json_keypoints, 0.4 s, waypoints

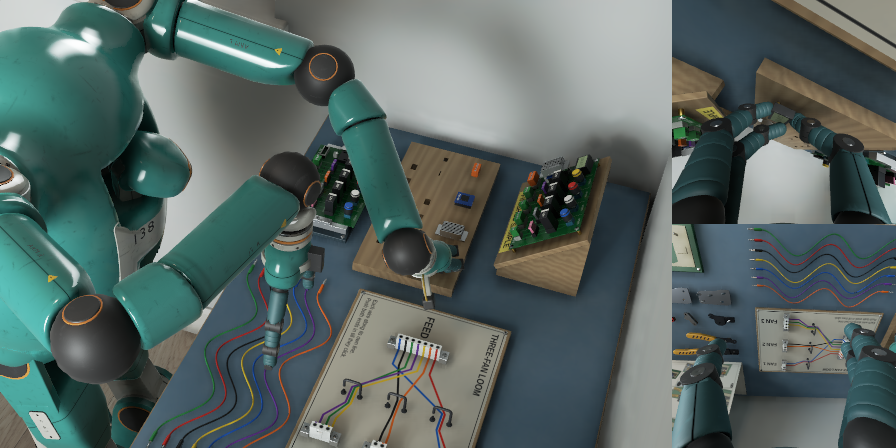R 400 -179 261, 0 0 -100, 0 100 0, 126, tips 0 -75 146, 12 74 147, -12 74 147. L 556 207 38, 13 69 -72, -94 -14 -31, 9, tips 0 14 145, 12 -19 147, -12 -4 143. Base. Camera 654 -1151 1357, -14 72 -68, 97 24 5
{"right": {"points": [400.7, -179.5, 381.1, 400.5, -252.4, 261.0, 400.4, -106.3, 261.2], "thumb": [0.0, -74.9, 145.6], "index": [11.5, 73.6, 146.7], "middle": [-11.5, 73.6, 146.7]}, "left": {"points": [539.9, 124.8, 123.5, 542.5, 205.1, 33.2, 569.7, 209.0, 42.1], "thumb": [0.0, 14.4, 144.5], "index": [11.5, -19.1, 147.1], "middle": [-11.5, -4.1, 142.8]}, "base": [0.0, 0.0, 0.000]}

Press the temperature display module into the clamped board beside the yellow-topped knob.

{"right": {"points": [401.1, -179.5, 382.0, 401.1, -252.4, 261.9, 401.0, -106.3, 262.1]}, "left": {"points": [538.2, 124.6, 121.0, 543.3, 205.3, 31.3, 568.9, 208.6, 39.9], "thumb": [0.0, 15.5, 144.5], "index": [11.5, -20.1, 147.1], "middle": [-11.5, -4.6, 143.2]}, "base": [-0.6, 0.1, 0.000]}
